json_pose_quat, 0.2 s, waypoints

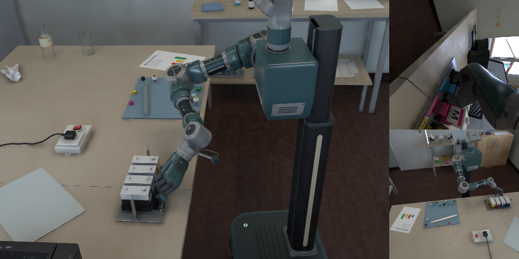R 460 214 789, 67 -12 -73, 14 99 -3, 19, tips 15 23 124, 15 71 126, 6 44 69, -10 41 62, -22 40 56. Base. Camera 335 1285 1768, 0 -82 -57, -100 3 -5
{"arm": {"position": [0.460, 0.214, 0.789], "rotation": [0.363, 0.061, 0.929, -0.040], "gripper": 0.019, "thumb": [0.015, 0.023, 0.124], "index": [0.015, 0.071, 0.126], "middle": [0.006, 0.044, 0.069], "ring": [-0.010, 0.041, 0.062], "little": [-0.022, 0.040, 0.056]}, "base": [0.000, 0.000, 0.000]}

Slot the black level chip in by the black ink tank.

{"arm": {"position": [0.465, 0.195, 0.846], "index": [0.015, 0.070, 0.126], "middle": [0.006, 0.044, 0.072], "ring": [-0.010, 0.041, 0.065], "little": [-0.022, 0.040, 0.058]}}
